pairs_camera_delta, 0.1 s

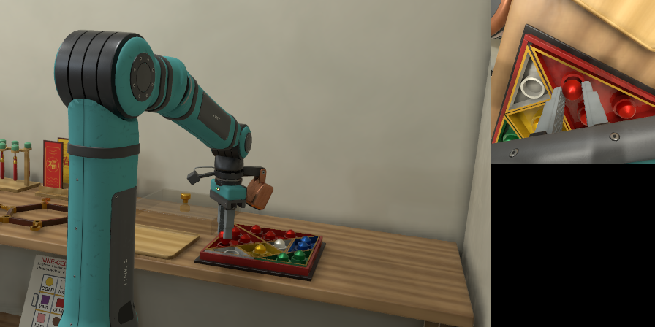R -50 165 1379, -7 98 18, -42 -19 89, 25. Camera 468, 7 -98 -18

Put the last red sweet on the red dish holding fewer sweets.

position x=+0 y=+5 z=+1 grip=-2
